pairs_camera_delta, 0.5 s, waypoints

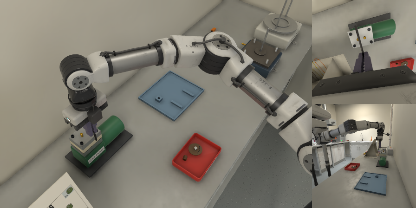R -185 75 834, -2 66 75, 62 -58 52, 4. Base. Camera 866, 3 -66 -75

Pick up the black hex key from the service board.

position x=-15 y=+6 z=-8 rotation rx=+1.2 ry=-35.6 rz=-40.8 grip=-4 | base forward=+0 left=+0 turn_left=+0.0
